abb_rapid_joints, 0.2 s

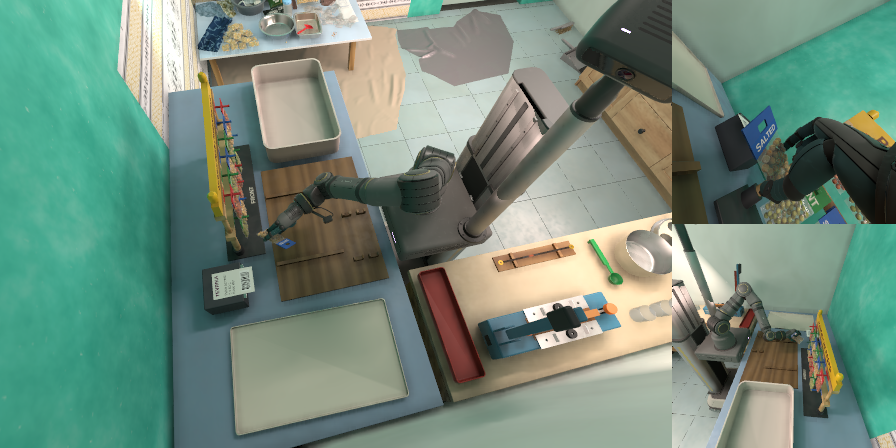R joints -55 50 -64 128 -25 -74 37, 553 67 114, 66 15 -73, 60 48 64, 31, tips 12 9 104, 13 68 105, 5 36 58. Torso joints 463. Base. Camera 489 485 1001, -13 -42 -90, -97 23 3
MoveAbsJ [-55.4,49.7,-64.3,128.3,-25.3,-74.1,36.8], vmax, fine, tool0;
g_MoveTo 30.8;
Set_thumb [11.6,8.9,104.2];
Set_index [12.6,68.2,105.4];
Set_middle [5.4,36.4,58.5];
Set_torso [462.6];
Set_base [0.0,0.0,0.0];

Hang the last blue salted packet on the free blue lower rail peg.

MoveAbsJ [-48.7,47.4,-61.9,131.0,-17.5,-72.4,42.9], vmax, fine, tool0;
g_MoveTo 16.1;
Set_thumb [11.3,12.7,104.2];
Set_index [12.8,64.9,105.3];
Set_middle [5.4,36.4,58.4];
